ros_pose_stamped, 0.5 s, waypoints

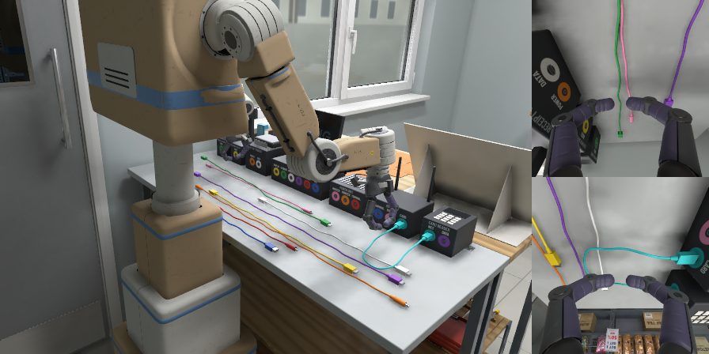R 397 -382 868, -1 -26 -96, 100 -6 0, 14, tips 0 -16 130, 0 15 131. L 425 314 864, 1 26 -96, -100 4 0, 15, tips 0 16 130, 0 -16 130. Base. Camera -469 -891 1373, 62 70 -36, 76 -66 2
right_pose: {position: {x: 0.3972, y: -0.3817, z: 0.8677}, orientation: {x: 0.723, y: 0.678, z: -0.095, w: 0.092}}
right_gripper: {position: 0.0144}
right_thumb: {thumb_x: 0.0000, thumb_y: -0.0161, thumb_z: 0.1298}
right_index: {index_x: 0.0000, index_y: 0.0150, index_z: 0.1306}
left_pose: {position: {x: 0.4246, y: 0.3138, z: 0.8644}, orientation: {x: -0.685, y: 0.716, z: 0.092, w: 0.095}}
left_gripper: {position: 0.0148}
left_thumb: {thumb_x: 0.0000, thumb_y: 0.0159, thumb_z: 0.1301}
left_index: {index_x: 0.0000, index_y: -0.0155, index_z: 0.1303}
base: {forward: 0.0000, left: 0.0000, turn_left: 0.000}

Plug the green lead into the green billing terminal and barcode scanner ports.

right_pose: {position: {x: 0.3968, y: -0.3815, z: 0.8680}, orientation: {x: 0.723, y: 0.678, z: -0.095, w: 0.092}}
right_gripper: {position: 0.0142}
right_thumb: {thumb_x: 0.0000, thumb_y: -0.0157, thumb_z: 0.1300}
right_index: {index_x: 0.0000, index_y: 0.0148, index_z: 0.1308}
left_pose: {position: {x: 0.4245, y: 0.3139, z: 0.8643}, orientation: {x: -0.685, y: 0.717, z: 0.092, w: 0.095}}
left_gripper: {position: 0.0153}
left_thumb: {thumb_x: 0.0000, thumb_y: 0.0155, thumb_z: 0.1304}
left_index: {index_x: 0.0000, index_y: -0.0156, index_z: 0.1302}
base: {forward: 0.0039, left: 0.1401, turn_left: -0.007}
